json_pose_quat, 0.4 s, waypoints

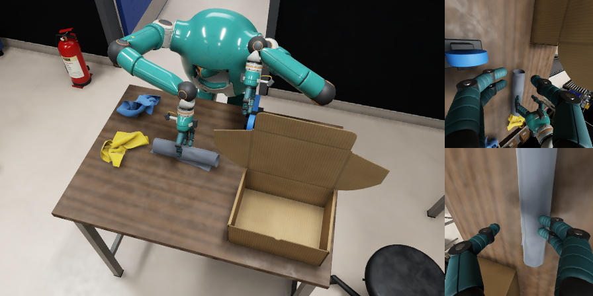R 570 7 79, 36 -1 -93, -93 5 -36, 64, tips 0 -41 145, 12 40 147, -12 40 147. L 422 213 192, 62 0 -78, 78 0 62, 40, tips 0 29 146, 12 -28 147, -12 -28 147. Base. Camera 1332 349 1184, -58 -14 -80, -25 97 1
{"right": {"position": [0.570, 0.007, 0.079], "rotation": [0.131, -0.677, 0.713, -0.129], "gripper": 0.064, "thumb": [0.000, -0.041, 0.145], "index": [0.012, 0.040, 0.147], "middle": [-0.012, 0.040, 0.147]}, "left": {"position": [0.422, 0.213, 0.192], "rotation": [0.233, 0.669, 0.666, 0.235], "gripper": 0.040, "thumb": [0.000, 0.029, 0.146], "index": [0.012, -0.028, 0.147], "middle": [-0.012, -0.028, 0.147]}, "base": [0.000, 0.000, 0.000]}

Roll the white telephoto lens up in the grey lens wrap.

{"right": {"position": [0.597, 0.006, 0.082], "rotation": [0.132, -0.677, 0.713, -0.130], "thumb": [0.000, -0.042, 0.145], "index": [0.012, 0.041, 0.146], "middle": [-0.012, 0.041, 0.147]}, "left": {"thumb": [0.000, 0.028, 0.146]}}
